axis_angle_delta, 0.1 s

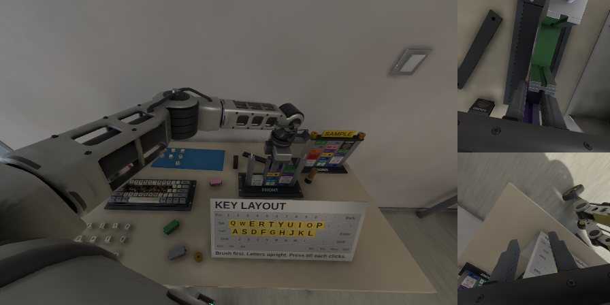R 300 -379 260, 0 0 -100, -94 35 0, 44. L 511 -9 120, 0 0 -100, -95 -30 0, 21. Base. Head 19 45. Camera 117 27 556, 67 23 -71, 33 -94 0

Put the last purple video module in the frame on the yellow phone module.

left position: 0.0 0.0 0.0; gripper: 4.4
base: 0.0 0.0 0.0
